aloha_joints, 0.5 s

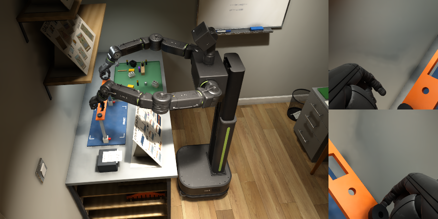R joints 99 31 -100 58 91 -53 16, 715 -202 259, -1 1 -100, 97 23 0, 14, tips 13 20 104, 13 56 105, 5 38 53, -8 35 48, -18 36 43. L joints 102 23 -98 51 92 -58 12, 723 158 308, 1 3 -100, -96 30 0, 24, tips 13 -14 104, 13 -65 105, 5 -37 62, -8 -34 55, -18 -33 50. Torso joints 759. Base. Camera 412 1325 1386, -5 -72 -69, -100 8 -2
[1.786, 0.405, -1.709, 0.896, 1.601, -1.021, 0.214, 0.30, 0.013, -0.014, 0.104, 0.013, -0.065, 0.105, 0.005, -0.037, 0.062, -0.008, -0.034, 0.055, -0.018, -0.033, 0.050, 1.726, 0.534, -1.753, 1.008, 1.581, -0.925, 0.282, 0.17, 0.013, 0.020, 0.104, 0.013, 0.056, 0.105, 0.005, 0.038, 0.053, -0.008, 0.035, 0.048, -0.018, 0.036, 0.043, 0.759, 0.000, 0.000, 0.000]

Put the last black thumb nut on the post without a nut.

[1.799, 0.401, -1.736, 0.916, 1.564, -1.024, 0.320, 0.31, 0.013, -0.014, 0.104, 0.013, -0.066, 0.105, 0.005, -0.036, 0.062, -0.008, -0.034, 0.055, -0.018, -0.033, 0.050, 1.721, 0.534, -1.753, 1.009, 1.578, -0.921, 0.284, 0.00, 0.014, 0.032, 0.101, 0.014, 0.044, 0.102, 0.005, 0.038, 0.053, -0.008, 0.035, 0.048, -0.018, 0.035, 0.043, 0.759, 0.000, 0.000, 0.000]
